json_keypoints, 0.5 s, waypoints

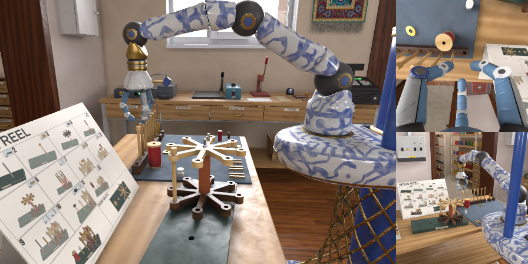R 667 57 200, 0 0 -100, 45 89 0, 35, tips 0 -26 147, 22 13 146, -22 13 146. Base. Camera 419 904 405, 7 -96 -28, -100 -7 0
{"arm": {"points": [667.6, 57.8, 320.5, 654.9, 32.6, 200.6, 679.9, 81.9, 200.4], "thumb": [0.0, -25.6, 146.6], "index": [22.5, 12.8, 146.5], "middle": [-22.2, 12.7, 146.4]}, "base": [0.0, 0.0, 0.000]}

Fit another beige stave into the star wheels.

{"arm": {"points": [684.7, 26.3, 312.8, 672.8, 1.4, 192.7, 698.1, 50.6, 192.8], "thumb": [0.0, -25.4, 146.2], "index": [21.9, 13.1, 146.6], "middle": [-21.7, 12.2, 146.7]}, "base": [0.1, 0.0, 0.000]}
